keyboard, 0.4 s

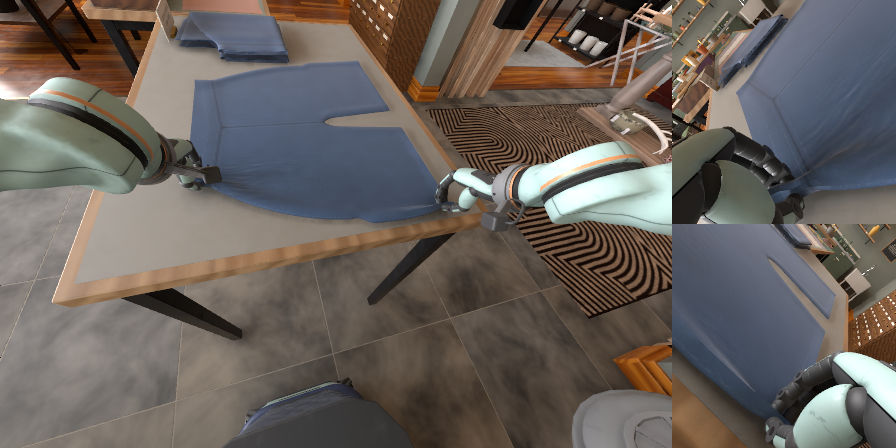R 247 316 260, -1 100 5, -25 -5 97, 2, tips 14 37 100, 18 50 103, 4 53 103. L -203 315 266, -1 100 6, 25 6 -97, 3, tips 15 -36 100, 17 -51 103, 4 -54 103. Base. Head -16 33. Camera 327, 10 84 54, 99 -12 0

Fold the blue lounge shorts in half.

R> a1 f1 w3 x2 thumb -1 -2 2 index 0 0 1 middle 0 -1 1 L> a1 f1 w3 x3 thumb 0 -2 1 index 0 3 0 middle 0 3 1
